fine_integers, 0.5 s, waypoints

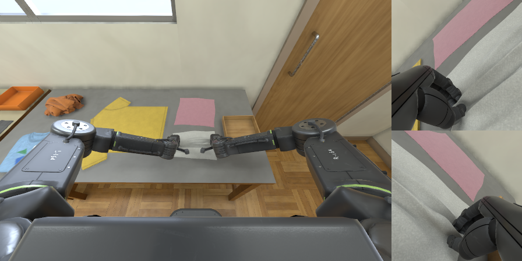R 493 -95 791, 7 0 -100, 100 0 7, 0, tips 14 37 102, 18 49 104, 3 48 104, -11 46 102, -23 47 92. L 487 103 791, 7 0 -100, -100 0 -7, 0, tips 14 -38 102, 18 -50 104, 3 -52 105, -11 -47 102, -23 -49 92. Base. Head 0 54. Camera 126 0 1447, 58 0 -82, 0 -100 0
49271,-9491,79100,21841,21871,791,0,1366,3696,10179,1765,4883,10441,313,4839,10427,-1081,4580,10215,-2346,4730,9218,48672,10349,79147,-21823,21884,-786,23,1420,-3787,10152,1794,-4981,10445,349,-5160,10488,-1067,-4687,10220,-2340,-4906,9165,0,0,0,8,9503

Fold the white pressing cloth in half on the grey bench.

49383,-9572,80620,21857,21886,756,0,1369,4338,9917,1730,4268,10245,316,4664,10355,-1081,4483,10216,-2343,4674,9218,48866,10467,80640,-21830,21887,-781,29,1405,-4364,9936,1694,-4375,10244,366,-4867,10366,-1065,-4734,10212,-2339,-4809,9165,-5,-6,0,10,9503
